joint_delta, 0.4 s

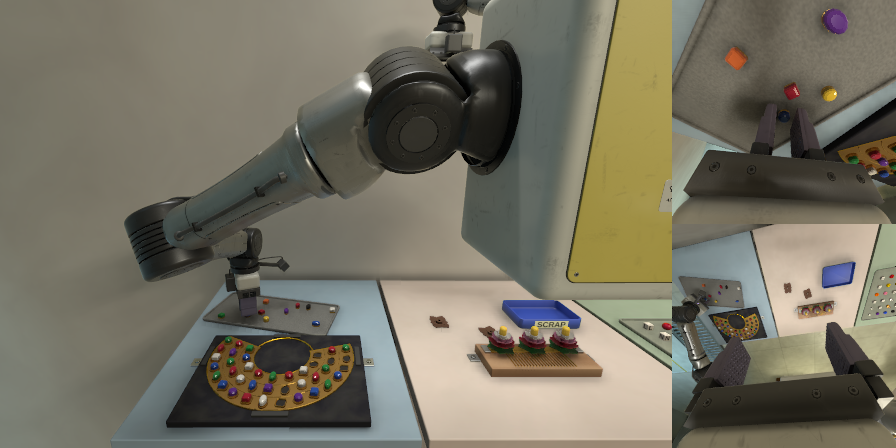R joints 124 4 -99 67 124 -97 63, 525 46 569, 0 0 -100, 0 -100 0, 94. L joints 26 60 -42 79 65 -74 -59, 462 520 28, 0 0 -100, -94 -35 0, 21. Torso joints 421. Camera -340 317 456, 97 -2 -25, -2 -100 1

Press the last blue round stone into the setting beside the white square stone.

L499495498491498506496479
